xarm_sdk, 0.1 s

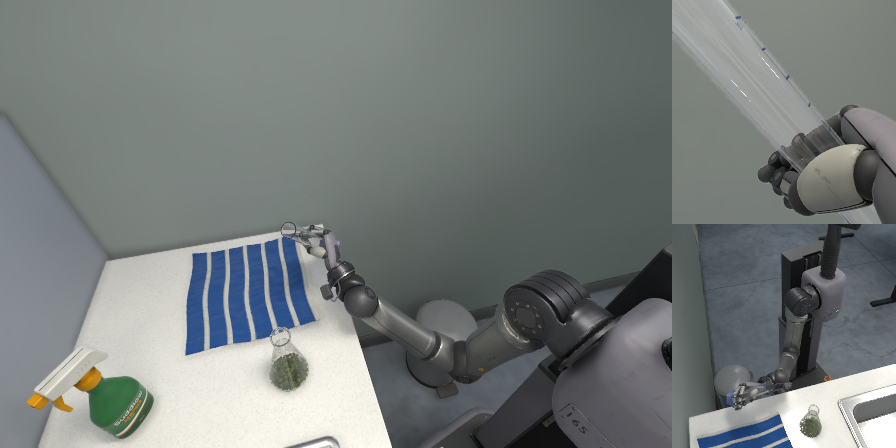R 350 -563 160, 63 -77 -2, -61 -51 61, 0, tips 11 44 100, 18 40 104, 2 41 103, -11 39 102. Camera 519 -53 687, -34 -65 -68, -88 47 -1
arm.set_servo_cartesian([350.2, -563.4, 160.2, 92.0, -52.7, 37.7])
arm.set_gripper_position(0)
arm.move_thumb(10.8, 43.8, 99.7)
arm.move_index(17.6, 39.8, 104.2)
arm.move_middle(1.8, 41.1, 103.0)
arm.move_ring(-10.5, 38.6, 102.1)

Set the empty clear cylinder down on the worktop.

arm.set_servo_cartesian([342.1, -576.1, 146.9, 92.6, -64.2, 37.2])
arm.move_thumb(17.7, 66.3, 84.5)
arm.move_index(15.5, 22.1, 94.6)
arm.move_middle(4.3, 35.4, 99.4)
arm.move_ring(-10.5, 38.4, 102.0)
